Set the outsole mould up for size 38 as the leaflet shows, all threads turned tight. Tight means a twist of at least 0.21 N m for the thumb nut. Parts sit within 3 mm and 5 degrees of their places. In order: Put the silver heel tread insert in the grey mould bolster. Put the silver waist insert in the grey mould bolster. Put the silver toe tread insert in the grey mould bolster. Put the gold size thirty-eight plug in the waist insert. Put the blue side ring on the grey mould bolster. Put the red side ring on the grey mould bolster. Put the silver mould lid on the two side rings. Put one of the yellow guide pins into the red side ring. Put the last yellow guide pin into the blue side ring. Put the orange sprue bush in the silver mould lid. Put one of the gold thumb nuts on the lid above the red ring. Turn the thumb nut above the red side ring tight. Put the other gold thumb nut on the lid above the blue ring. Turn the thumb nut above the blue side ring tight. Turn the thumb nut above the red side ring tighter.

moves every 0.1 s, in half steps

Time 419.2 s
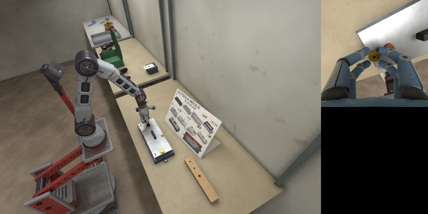C544 R446736463499600500513500401020t519482647i518518647m482518646r482482647e395597443

R500500500498382500500
R500500500498382500500
R498500500500382500500
R500500500500382502500
R500500500500382502500
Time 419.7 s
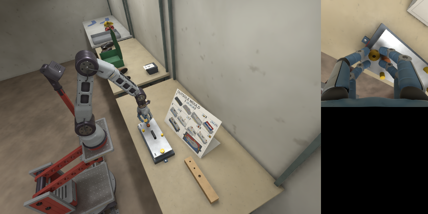C544 R446736463499600499593501463020t519482647i518518647m482518646r482482647e395597443

R500500502498380500500
R500500500500380500500
R500500500500382500500
R500500500500382500500
R498500500500382500500
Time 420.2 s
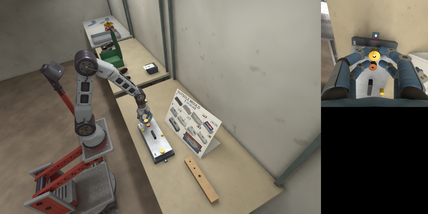C544 R446736463501600499577500564020t519482647i518518647m482518646r482482647e394597443

R500500500498382500500
R500500500498382500500
R500500500500380500500
R500500500500380500500
R500500500500382500500
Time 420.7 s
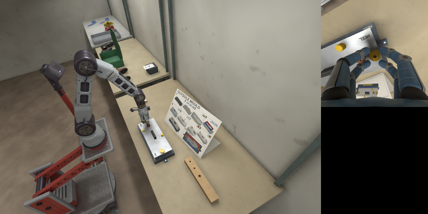C544 R446736463502600500482500598020t519482647i518518647m482518646r482482647e394596443

R500500500498382500500
R500500498498382500500
R500500500498380500500
R500500500500380500500
R502500500500386500500
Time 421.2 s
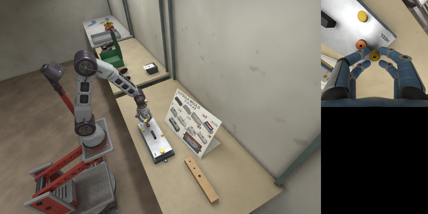C544 R446736463501600502405500532020t519482647i518518647m482518646r482482647e394596443

R502502500500406500500
R500506500498430500500
R498510500498454500500
R500512500500472500500
R500508500
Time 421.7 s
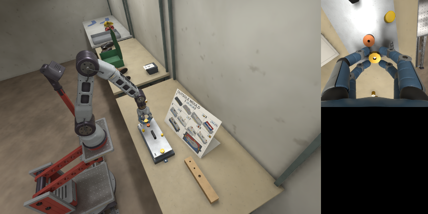C544 R446738463500600502401500484020t519482647i518518647m482518646r482482647e396597443

R500504500500496500500
hold
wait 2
Rt500503500i500496500m500497500r500503500
R500500500500502500500t500505500i500494500m500496500r500505500
Rt500505500m500495500
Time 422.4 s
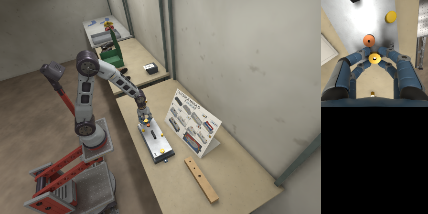C544 R446738463500600502401500484015t519485647i518515647m482516646r482484647e396598443

R498500500500504500500t500505500i500495500m500495500r500505500
R498500500500514500500t500503499i500495498m500496499r500504499
R500498500500532500500t500509496i500486494m500487495r500514494
R500500500500568500500t500509496i500485493m500487494r500515493
R500500500502600500500t500505498i500492497m500493497r500509496
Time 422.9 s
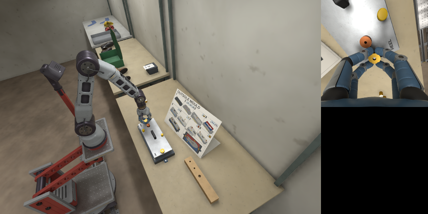C544 R446738463501600501400500509000t519492645i518508645m482510645r482490645e396597443

R500498500502616500500i500493497m500492497r500509497
R502498500500620500500t499504498i500492496m500491496r500510496
R502498500500620500500i500491496m500490496
R502498500500622500500r500511495
R500498500500622500500r500510496
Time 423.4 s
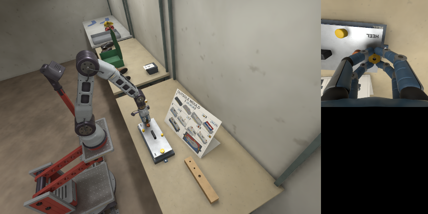C544 R446738464502600500460500591000t519493645i518507645m482510645r482491645e396597444

R500498500500620500500i500492496m500491496r500509496
R500498500502620500500r500508496
R500498500502622500500t500503499i500493497
R500498500500622500500m500492496
R500498498500620500500
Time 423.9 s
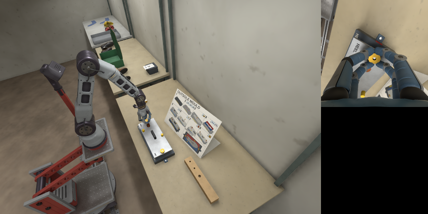C544 R446738464501600499562500579000t519493645i518507645m482510645r482491645e396598444

R500498498500620500500r500507497
R500498498500620500500
R500498500500622500500
R500498500500622500500t499502499i500494497m500493498r500506497
R500498498500620500500
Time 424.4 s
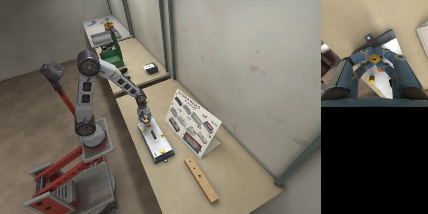C544 R446738464499600498598501482000t519493645i518507645m482509645r482492645e397598444

R500498498500620500500m500494498
R498498500500622500500i500495498
R498498500500622498500
R498498498500620498500
R500498498502620500500t500502499r500505498
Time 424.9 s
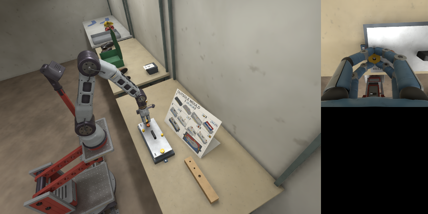C544 R446738463499600500531500405000t519492645i518506645m482509645r482492645e397598444

R500498500502620500500
R500498500500622500500
R500498500500622500500
R500498500500616500500i500496498m500495498
R500498500500596500500
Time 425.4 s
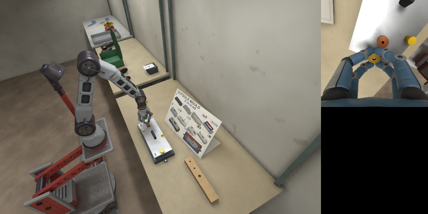C544 R446738463499600501431500427000t519492645i518506645m482509645r482492645e397598443

R500498500500570500500t500501499i500497498m500496498r500503498
R500498500500538500500
Rt499500500i500499499m500498499r500502499
Rt499502499i500496498m500495498r500505498
Rt499504499i500494497m500493497r500507497
hold
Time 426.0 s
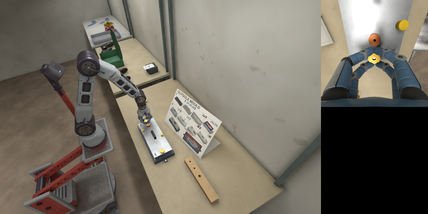C544 R446738463499600501412500453000t519492645i518507645m482509645r482492645e397598443

Rr500507497
hold
Rt500502499i500495498m500495498r500505498
Ri500496498
R502496500t500501499m500496498r500504498
Ri500497499m500497499
hold
Rt499500500i500498499m500497499r500502499
Rt499496501i500503500m500501500r500498500
R500494500t500492502i500509501m500506501r500492501
R500490500t500491501i500510501m500508501r500491501
R500488500500490500500t500492501i500509501m500507501r500492501
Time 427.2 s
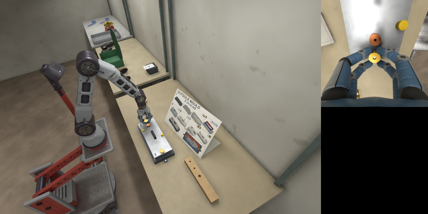C544 R446737464499600502412500453013t519485646i518514646m482515646r482486646e396597443

R500490500500476500500t500497501i500504501r500496501
R500492500500448500500t500499500m500501500
R500496500500414500500
R500498500500390500500
R498500500500382500500r500501500
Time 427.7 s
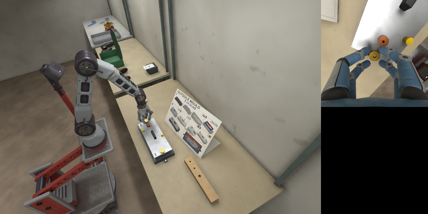C544 R446735464499600501451501413020t519482646i518518647m482518646r482482647e395597443

R498500500498382500500
R500500500498382500500
R500500500500380500500
R500500500500380502500
R500500500500382500500
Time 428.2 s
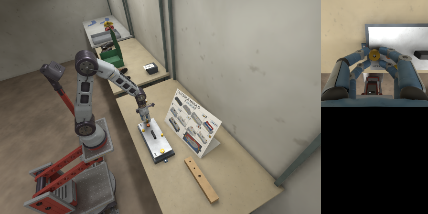C544 R446735464498600499553500415020t519482646i518518647m482518646r482482647e395597443

R500500500500382500500
R500500500500382500500
R500500500498382500500
R500500500498380500500
R500500500500380500500
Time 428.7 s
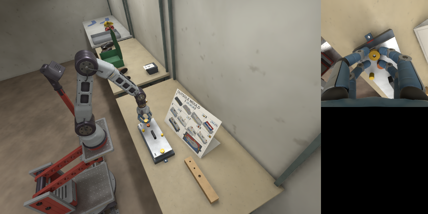C544 R446735463500600498600500505020t519482646i518518647m482518646r482482647e394597444

R500500500500382500500
R500500500500382500500
R500500500498382500500
R500500500498382500500
R500500500500380500500
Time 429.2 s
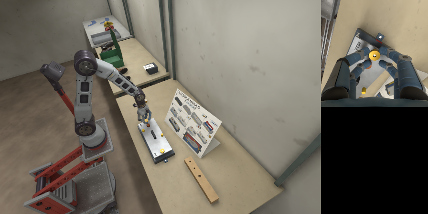C544 R446735463502600499544500590020t519482646i518518647m482518646r482482647e393596443

R500500500500380502500
R500500500498382500500
R500500500498382500500
R500500500500380500500
R500500500500380500500
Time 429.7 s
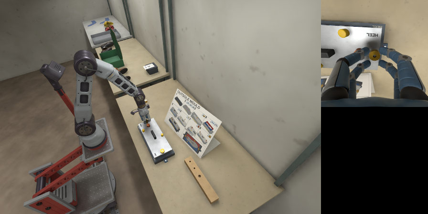C544 R446736464502600501443500582020t519482646i518518647m482518646r482482647e393596443

R500500498498382500500
R500500498498382500500
R500502500500394500500
R500506500500416500500
R500510500500442500500
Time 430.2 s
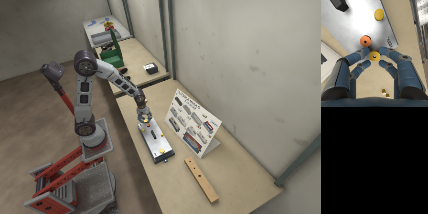C544 R446736463500600502400500500020t519482646i518518647m482518646r482482647e394597443

R500512500500464500500
R500510500500482500500
R500506500
R500502500500498500500
hold
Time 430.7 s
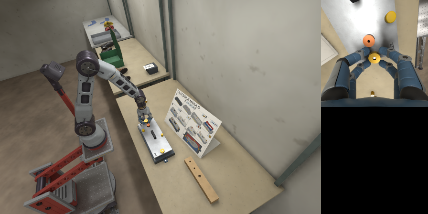C544 R446738463500600502401500483020t519482646i518518647m482518646r482482647e396597443

hold
hold
hold
R500502500
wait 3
Rt500503500i500496500m500497500r500504500
R500502502500502500500t500504500i500495500m500495500r500506500
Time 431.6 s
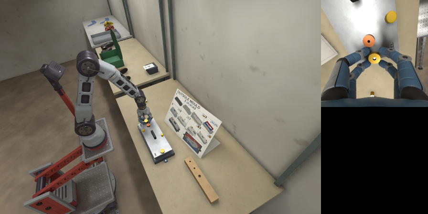C544 R446738463500600502401500483019t519482646i518517647m482518646r482483647e396598443

Rt500504500i500495500
R500500500500504500500t500504500i500495500m500495500r500504500
R500498500500514500500t500502501i500499500m500499500r500501500
R500500500500532500500t500506498i500490496m500491497r500511496
R500500500500568500500t500513494i500480490m500481491r500522490
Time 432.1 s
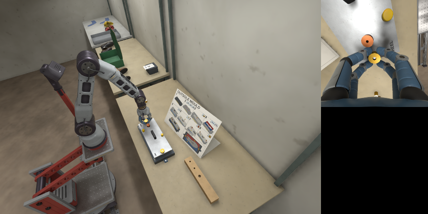C544 R446738464500600502400500495007t519489646i518512646m482511646r482489647e396598443

R500500500500600500500t500515492i500476487m500477488r500525487
R500498500500616500500t500506497i500487494m500489495r500514494
R500498500500620500500t499504499i500492498m500492497r500509497
R500498500500620500500t499503499i500493498r500508497
R500498500502620500500i500493498m500492497
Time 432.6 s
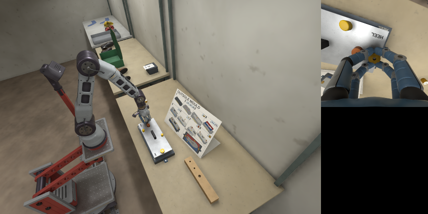C544 R446739464501600501440500580000t519492645i518507645m482508645r482494646e396598444

R500500500502622500500t500502499i500495498m500494498r500506497
R500500500500622500500t500501500i500498499m500497499r500503498
R500500500500620500500t500499500i500499500m500498499r500502499
R500500500500620500500i500501500m500499499r500501499
R500500500500622500500t499499501m501500500r500501500
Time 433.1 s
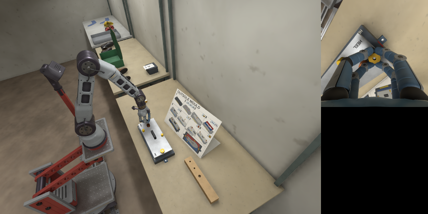C544 R446739464501600499543500590001t519491645i518508646m482508645r482493646e396598444

R500500500500622500500r500501500
R500500500500620498500t499501500i500498499m500497499r500503499
R500500500502620498500t500501499i500498500m500498499r500502499
R500500500502622500500t500500499i500499500m500499499r500501499
R500500500502622500500t500499500i500500501r500500499
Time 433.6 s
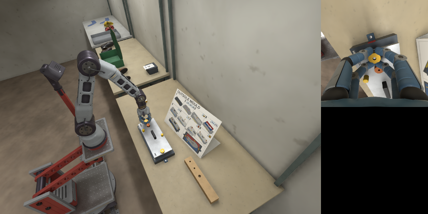C544 R446739464500600499600500504002t519490646i518508646m482508645r482493646e397598444

R500500500500620500500m501500500r501500500
R500500500500620500500t500503499i500497499m500497499r500504499
R500500500500622500500t500504498i500495497m500495498r500506498
R500500500500622500500t500504499i500495498
R500500500500620500500i500496499m500496499r500504499
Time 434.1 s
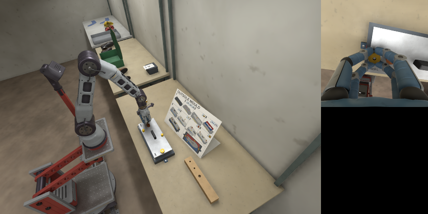C544 R446739464498600499551500414001t519491645i518508645m482508645r482493646e397598444

R500500500500620500500t500502500
R500500500500620500500t500501500i500497499m500497499r500503499
R500500500500622500500t499500500i500498499m500498499r500502499
R500500500500622498500t500499500i500499500m500499500r500501500
R500502500500616498500i501500500r500500499
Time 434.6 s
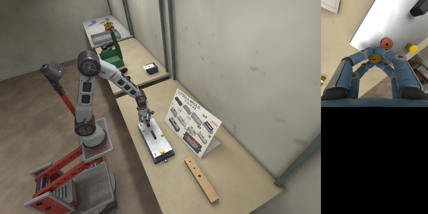C544 R446739464499600501448500415002t518490646i518508646m482508646r482493646e397598444

R500500500502596500500i500501500m501500500r500499500
R500500500502570500500
R500500500500538500500t500499500m500501500
hold
hold
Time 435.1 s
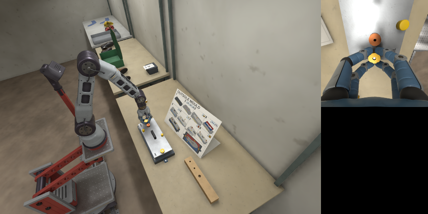C544 R446739464499600502412500453004t519489646i518509646m482509646r482492646e397598444

Rt500501500i500497499m500499500r500503499
Rt500502499i500496499m500497499r500504498
Rt499500500i500499499m500500499r500501499
Rt500495500i500505500m500506500r500494500
R500496500t500493501i500509501m500509501r500490501
R500490500500496500500t500493501i500509501m500509502r500490501
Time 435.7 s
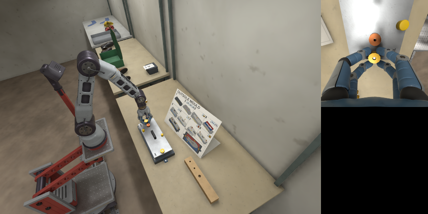C544 R446738464499600502412500453014t519484646i518514646m482514646r482486646e397598444

R500486500500482500500i500508501m500505501r500492501
R500486500500464500500t500499500i500503500r500497500
R500492500500432500500
R500498500500402500500i500499500r500501500
R500500500500386500500
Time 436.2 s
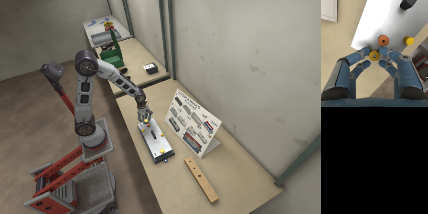C544 R446736464499600501451501413020t519482647i518518647m482518647r482482647e395597443

R500500500498382500500
R500500500498380500500
R500500500500380500500
R500500500500382502500
R500500500498382500500
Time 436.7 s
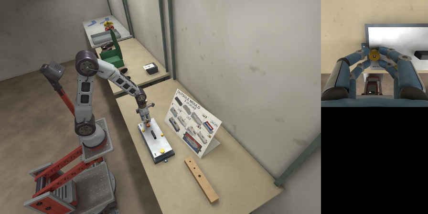C544 R446736464498600499553500415020t519482647i518518647m482518647r482482647e395597443

R500500500500382500500
R500500500500380500500
R500500500500380500500
R500500500498382500500
R500500500498382500500
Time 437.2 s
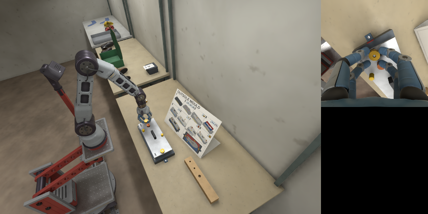C544 R446736464500600498600500505020t519482647i518518647m482518647r482482647e394597444

R500500500500382500500
R500500500500382500500
R500500500498380500500
R500500502498380500500
R500500500500382502500
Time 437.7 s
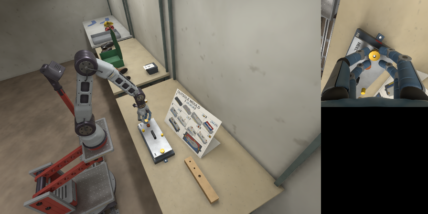C544 R446736464502600499544500590020t519482647i518518647m482518647r482482647e394597443

R500500500500382502500
R500500500500382500500
R500500500498380500500
R500500498498380500500
R500500500500382500500
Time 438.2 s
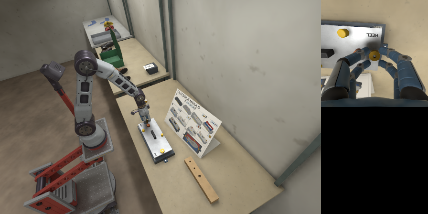C544 R446736464501600501442500582020t519482647i518518647m482518647r482482647e394597443

R500500500500382500500
R500500500500382500500
R500500500500384500500
R500504500500404500500
R500508500498430500500
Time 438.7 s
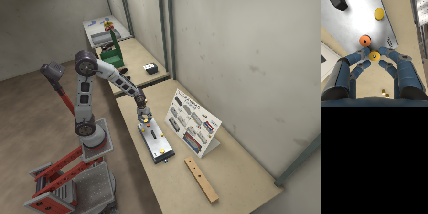C544 R446737464500600502400500500020t519482646i518518647m482518647r482482647e394597443

R500512500498456500500
R500514500500472500500
R500512498
hold
R500500500
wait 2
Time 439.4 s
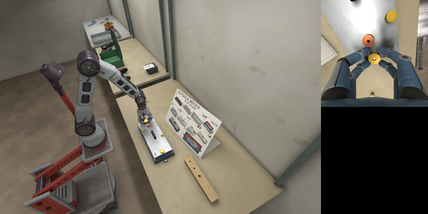C544 R446739464500600502401500483020t519482646i518518647m482518647r482482647e397598443

R500498502t500501500i500498500m500498500r500502500
Rt500505500i500495500m500495500r500506500
R500498500i500495500m500495500
R500498500500504500500t500505500i500495500m500495500r500505500
R500500500500516500500t500503499i500494498m500495498r500506498
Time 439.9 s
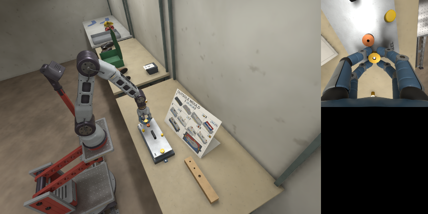C544 R446738464500600502401500486009t519488647i518512647m482512647r482488647e396598443

R500500500500532500500t500510496i500485494m500485494r500515493
R500500500500566500500t500511495i500484493m500484493r500516492
R500500500500600500500t500508497i500490496m500490496r500510496
R500498500500616500500t499506498i500490496m500491497r500511496
R500498500500620500500t499504499i500493497m500494498r500508497
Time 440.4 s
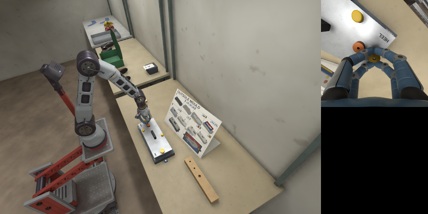C544 R446739464501600501418500557000t519493645i518507645m482506645r482494645e396598444

R500498500500620498500r500507497
R500500500502622498500t500503499i500494498m500494498r500505498
R500500500502622500500t500502500i500496499m500496499r500503499
R500500500502622500500t500501500i500498499m500498499r500502499
R500500500500620500500t499500500i500499500m500499500r500501500
